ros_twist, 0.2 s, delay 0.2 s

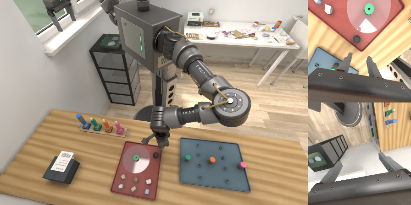R 390 -228 1352, 1 -9 -100, 79 61 -5, 110. L 317 455 920, 0 -1 -100, -35 -94 1, 44. Base. Camera 522 675 1646, -39 -50 -78, -78 63 -2

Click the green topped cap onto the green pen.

right_twist: {linear: {x: 0.000, y: 0.000, z: 0.000}, angular: {x: 0.00, y: 0.00, z: 0.00}}
right_gripper: {position: 0.110}
left_twist: {linear: {x: -0.127, y: 0.196, z: -0.042}, angular: {x: 0.00, y: 0.00, z: 0.00}}
left_gripper: {position: 0.044}
cmd_vel: {linear: {x: 0.000, y: 0.000}, angular: {z: 0.00}}
